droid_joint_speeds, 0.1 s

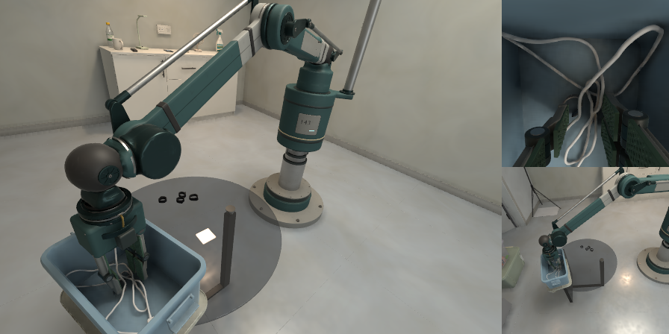R joints 28 82 117 0 90 -89, 1065 -555 51, 0 0 -100, -88 48 0, 42. Torso joints 68. Camera 1387 -290 582, -86 0 -51, -6 99 10

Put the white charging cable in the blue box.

[0.00, -0.07, -0.02, 0.00, 0.00, 0.00, 0.74, 0.000]
